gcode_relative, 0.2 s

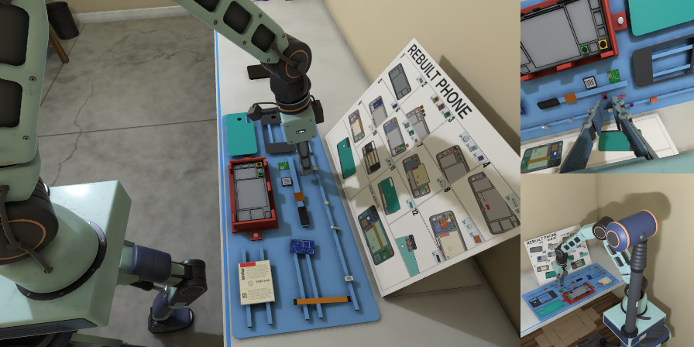R 508 194 36, 20 0 -98, 0 100 0, 20. Camera 369 -263 578, 4 63 -78, 99 -11 -3

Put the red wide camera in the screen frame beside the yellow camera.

G91 G1 X0.0 Y-0.9 Z-3.9
